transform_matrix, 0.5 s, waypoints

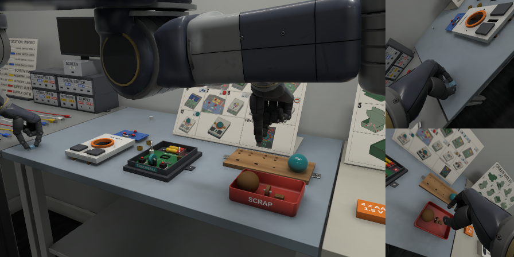R 369 -293 154, 0 0 -100, 100 0 0, 13, tips 15 27 124, 15 67 126, 6 44 74, -10 40 66, -21 39 60. L 306 426 17, 0 0 -100, -95 31 0, 4, tips 15 -33 124, 15 -61 125, 6 -43 75, -10 -40 66, -21 -39 60. Base. Camera -270 -466 382, 83 45 -32, 48 -88 0
right matrix: 0.002 1.000 0.000 0.369 1.000 -0.002 -0.001 -0.293 -0.001 0.000 -1.000 0.154; gripper: 0.013; thumb: 0.015 0.027 0.124; index: 0.015 0.067 0.126; middle: 0.006 0.044 0.074; ring: -0.010 0.040 0.066; little: -0.021 0.039 0.060
left matrix: -0.305 -0.952 0.002 0.306 -0.952 0.305 -0.002 0.426 0.001 -0.002 -1.000 0.017; gripper: 0.004; thumb: 0.015 -0.033 0.124; index: 0.015 -0.061 0.125; middle: 0.006 -0.043 0.075; ring: -0.010 -0.040 0.066; little: -0.021 -0.039 0.060
base: 0.000 0.000 0.000

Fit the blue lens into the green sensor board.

right matrix: 0.002 1.000 0.001 0.370 1.000 -0.002 -0.002 -0.293 -0.002 0.001 -1.000 0.154; gripper: 0.012; thumb: 0.015 0.028 0.124; index: 0.015 0.066 0.126; middle: 0.006 0.043 0.074; little: -0.021 0.039 0.059
left matrix: -0.311 -0.950 0.002 0.306 -0.950 0.311 -0.001 0.427 0.000 -0.002 -1.000 0.022; gripper: 0.000; thumb: 0.016 -0.043 0.122; index: 0.017 -0.051 0.123; middle: 0.006 -0.043 0.072; ring: -0.010 -0.040 0.063; little: -0.021 -0.039 0.057
